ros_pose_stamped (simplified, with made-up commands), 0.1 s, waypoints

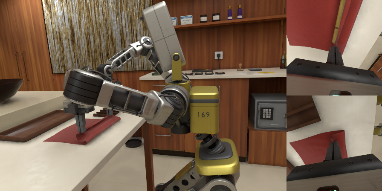R 382 -29 48, 0 0 -100, -100 8 0, 2. L 399 201 49, 0 0 -100, -100 8 0, 2. Base. Camera -78 923 341, 28 -94 -20, -96 -27 -7
right_pose: {position: {x: 0.3817, y: -0.0285, z: 0.0484}, orientation: {x: 0.679, y: -0.734, z: 0.000, w: 0.003}}
right_gripper: {position: 0.0019}
left_pose: {position: {x: 0.3990, y: 0.2006, z: 0.0491}, orientation: {x: 0.680, y: -0.733, z: -0.001, w: 0.002}}
left_gripper: {position: 0.0019}
base: {forward: 0.0000, left: 0.0000, turn_left: 0.000}

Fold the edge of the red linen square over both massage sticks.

right_pose: {position: {x: 0.3916, y: -0.0288, z: 0.0434}, orientation: {x: 0.680, y: -0.733, z: 0.001, w: 0.001}}
right_gripper: {position: 0.0005}
left_pose: {position: {x: 0.4089, y: 0.2003, z: 0.0431}, orientation: {x: 0.680, y: -0.733, z: 0.000, w: 0.000}}
left_gripper: {position: 0.0000}
base: {forward: -0.0006, left: 0.0000, turn_left: 0.000}
